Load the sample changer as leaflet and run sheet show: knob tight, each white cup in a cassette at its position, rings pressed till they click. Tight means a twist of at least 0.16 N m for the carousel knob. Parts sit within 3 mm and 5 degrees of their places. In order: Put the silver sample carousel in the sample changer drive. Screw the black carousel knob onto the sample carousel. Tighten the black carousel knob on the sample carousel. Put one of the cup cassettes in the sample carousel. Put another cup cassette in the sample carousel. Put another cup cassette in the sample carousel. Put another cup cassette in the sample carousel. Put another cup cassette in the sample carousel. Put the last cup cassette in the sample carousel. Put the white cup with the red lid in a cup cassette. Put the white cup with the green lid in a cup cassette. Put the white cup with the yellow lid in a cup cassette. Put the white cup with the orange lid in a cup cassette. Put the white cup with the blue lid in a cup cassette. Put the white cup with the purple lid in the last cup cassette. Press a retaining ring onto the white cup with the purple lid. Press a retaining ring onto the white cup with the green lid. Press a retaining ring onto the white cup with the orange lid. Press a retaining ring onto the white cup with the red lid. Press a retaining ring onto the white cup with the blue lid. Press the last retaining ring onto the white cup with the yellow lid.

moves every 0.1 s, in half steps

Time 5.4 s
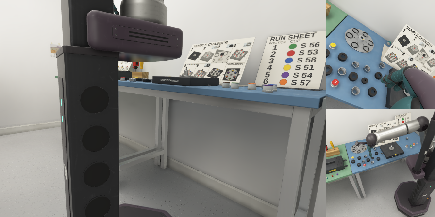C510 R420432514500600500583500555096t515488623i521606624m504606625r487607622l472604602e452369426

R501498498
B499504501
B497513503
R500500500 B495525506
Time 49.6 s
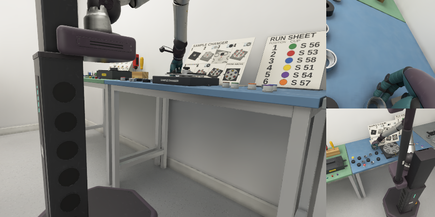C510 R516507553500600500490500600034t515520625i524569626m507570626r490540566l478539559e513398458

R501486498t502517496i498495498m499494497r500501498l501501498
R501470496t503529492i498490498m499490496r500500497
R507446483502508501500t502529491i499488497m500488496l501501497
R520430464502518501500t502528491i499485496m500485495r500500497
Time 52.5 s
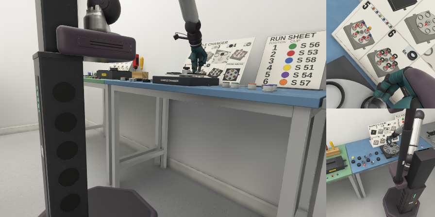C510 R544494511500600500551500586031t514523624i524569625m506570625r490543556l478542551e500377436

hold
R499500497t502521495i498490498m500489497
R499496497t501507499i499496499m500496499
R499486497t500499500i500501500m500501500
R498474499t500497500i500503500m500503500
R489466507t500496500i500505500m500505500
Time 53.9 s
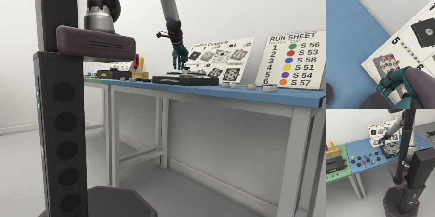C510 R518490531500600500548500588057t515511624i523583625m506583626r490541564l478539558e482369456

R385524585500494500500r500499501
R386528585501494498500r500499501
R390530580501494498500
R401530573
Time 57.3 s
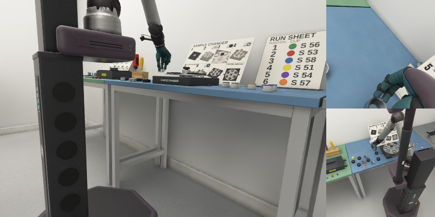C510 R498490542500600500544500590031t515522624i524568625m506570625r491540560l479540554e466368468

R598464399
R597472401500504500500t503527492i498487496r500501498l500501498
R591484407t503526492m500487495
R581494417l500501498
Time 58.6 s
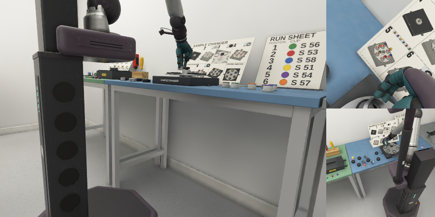C510 R524488517500600500546500589031t515522624i523569625m507570625r490542556l478542551e487368441

R498518499
R500522500
R501520498
R499516497
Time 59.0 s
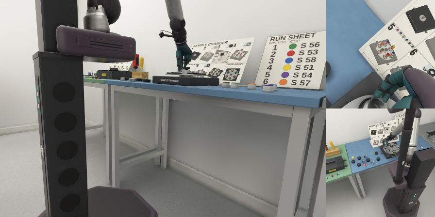C510 R524491517500600500546500589031t515522624i523569625m507570625r490542556l478542551e489370443

R499512497
R499510497
R501508498
hold
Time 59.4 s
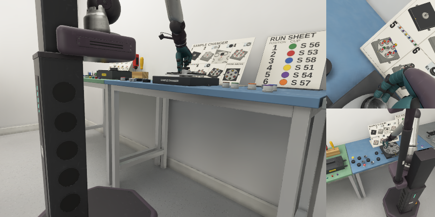C510 R524493517500600500546500589031t515522624i523569625m507570625r490542556l478542551e491371444

hold
R499500497
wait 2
R498498499t501514497i499493499m499493498
R498496499t500499500i500499500m500499500
R499484497t500498500i500502500m500502500
R496470499t500496500i500504500m501504500
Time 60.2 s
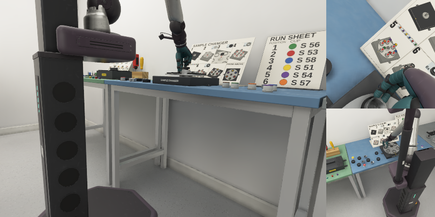C510 R524493517500600500546500589035t515520624i524570626m506571626r490542556l478542551e490371444

R483464501502498501500t500492500i500511500m500511500r500499502l500499501
R460468508500490500500t500489500i500513500m500512500r500497503l501497503
R425480518500476500500t500493500i500509500r500499506l501498505
R395492525500460500500m500503500r500499504
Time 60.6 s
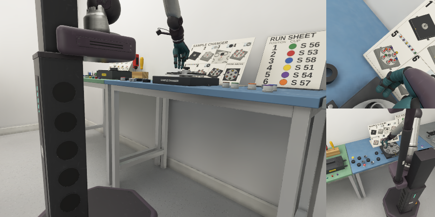C510 R518488518500600500541500591057t515511624i524582626m507583626r490540559l479539554e486368441

R368504531500448500500r500500503l500500502
R353512533499440502500r500500502l500500503
R345520537499436502500r500500502
R344524536502434501500r500500502l500500503
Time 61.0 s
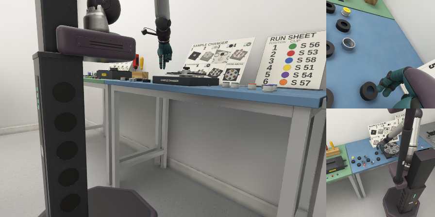C510 R494489524500600499508501600057t515510624i523583626m507583626r490540563l479539557e489369441

R344530536502432501500r500500502
R348532535502434501500r500500502
R362534531499442502500r500500502
R382534527499452502500
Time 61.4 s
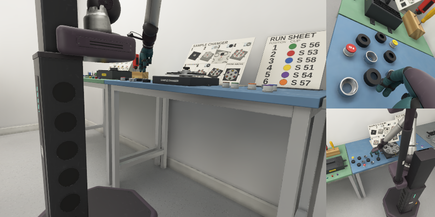C510 R467495530501600500468500595057t515510624i523583626m507583626r490540565l478539559e494375451

R414532519502468501500
R444530511502482501500
R472518503
hold
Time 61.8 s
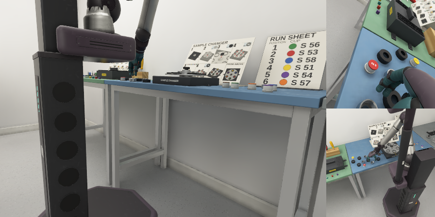C510 R454501533500600500454500589057t515510624i523583626m507583626r490540566l478539559e494379461

R499500497
hold
hold
R501510498
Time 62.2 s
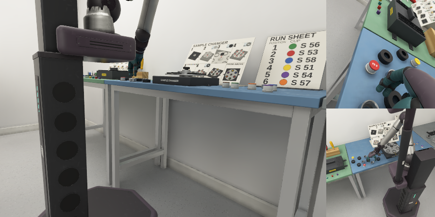C510 R454501533500600500454500589057t515510624i523583626m507583626r490540566l478539559e494380462

R501520498500498500500
R501530498
R501530498
R501520498
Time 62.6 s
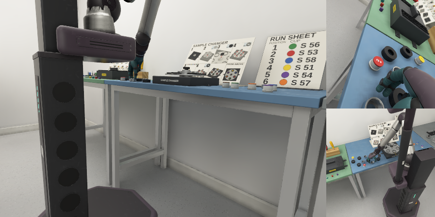C510 R454506533500600500453500589057t515510624i523583626m507583626r490540566l478539559e496383465

R499508497
hold
hold
hold
R501500498t500506500i500494500m500494500
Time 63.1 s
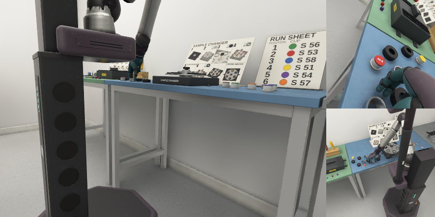C510 R454507533500600500454500589057t515510624i523583626m507583626r490540566l478539559e496383466

R501502498t500512500i500488500m500488500
Rt500512500i500488500m500488500
Rt500511500i500488500m500488500
Rt500509500i500494500m500494500
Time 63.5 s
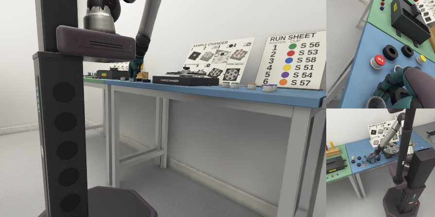C510 R454507533500600500454500589034t514521625i524570626m507570626r490540566l478539559e496383466

R499496497t501503499i500497499m500497499
R499486496t502515496i499492497m499493496r500501498l501500499
R502472494500502500500t503525492i498487496m499488495r500500497l501500497
R515452486500508500500t503529491i498486496m499487495
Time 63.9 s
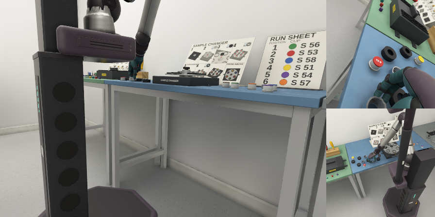C510 R455504533500600500454500589032t515522624i524569625m506568625r490540564l479539557e496382464

R533440471500516500500i498486496r500500497
R558436449500530500500t502529491i498484496m500486495r500500497l501500498
R580440429500544500500l501501498
R597448413500554500500r500500497l500501498
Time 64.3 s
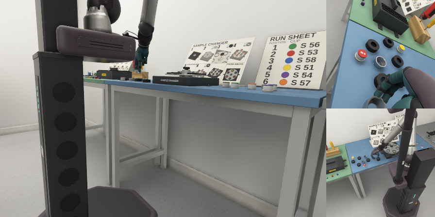C510 R466493524500600500473500596031t515522624i523569625m506568625r490540561l480540555e492373449

R606456406500558500500l500500498
R611466403500558500500t502528492m499487496r500500497l500500498
R611472403500558500500
R611476403500558500500t502526492i499485496m500488496r500501498l500501498
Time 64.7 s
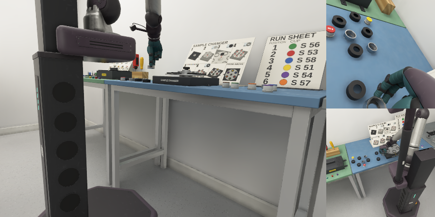C510 R485487508500600500508500600031t515522624i523569625m506568625r491540558l479540553e484366429

R611478401500560500500
R611484403498558499500t502524493i499487497m500489496
R608490406498556499500r499501499l500501499
R596498417498546499500t501523494
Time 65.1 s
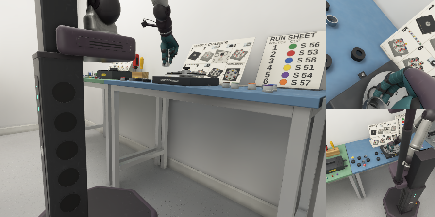C510 R505485491500600500542500591031t515522624i524569626m506568625r490541557l479541551e476363417

R581504431500536500500m500490496r499501499
R553512452500522500500t501522494r500502499
R532516472t502522494i498488496
R513512487i498488497
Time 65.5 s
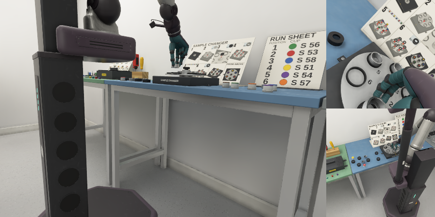C510 R515487484499600501554500584031t514522624i524569625m507568625r490543556l478542551e477364414

R504506495t503523494
Rt503525493i498487497m499489496
hold
hold
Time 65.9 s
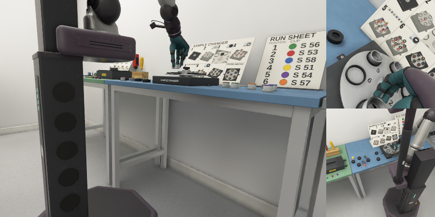C510 R515488483500600500554500584031t515522624i524569626m506568625r490543556l478542551e478364414

R500510500
R500518500
R500524500
R501520498
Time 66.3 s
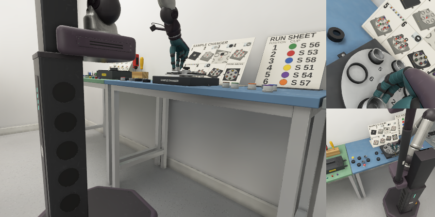C510 R515491483500600500554500584031t515522624i524569626m506568625r490543556l478542551e480365416

R499516497
R499512497e515508505
R498510499e511506504
R500508500e510506503
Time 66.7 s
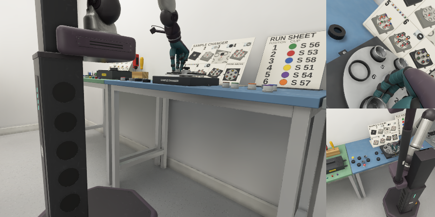C510 R515493483500600500554500584031t515522624i524569626m506568625r490543556l478542551e483366417

Re506504502
hold
R499500497
hold
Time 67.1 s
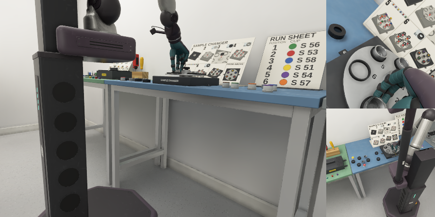C510 R515494483500600500554500584031t515522624i524569626m506568625r490543556l478542551e484367417

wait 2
R498498499t501518495i498490497m500492497
R498496499t500506499i499497499m500497499
R498484499t500499500i500501500m500501500
R497472501t500497500i501503500m500503500
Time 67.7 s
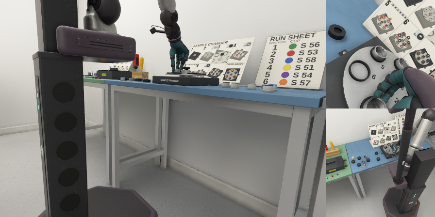C510 R515492483500600500554500584035t514520624i524570626m506569625r490543556l478542551e483366416

R492466512t500496500i500505500m500505500
R482468530500496500500t501488500i500515500m500515500r500498504l500499504
R468478559500490500500t501491500i500512500m500512500l500499503
R454488586500484500500i500507500r500498507l501498506
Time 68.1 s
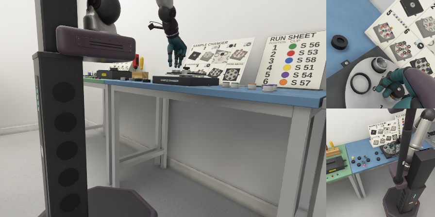C510 R511488490500600500551500586057t515510624i524583626m506583625r490541559l478541554e478363419

R442498609500478500500t500499500r500500504l500499503
R432504625500472500500r500500504
R428508632500470500500t500501500r500500502l500500502
R426512634500470500500r500500502
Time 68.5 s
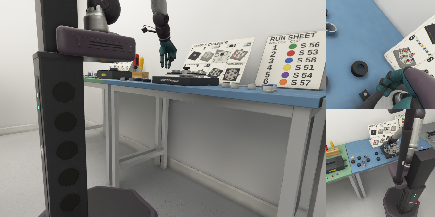C510 R500489512500600499536501593058t515510624i524583626m506583625r490541564l478539557e478363436

R426516634501470498500r500500502
R426518634503468499500l500500502
R426520634503468499500r500499501
R426522632502468501500
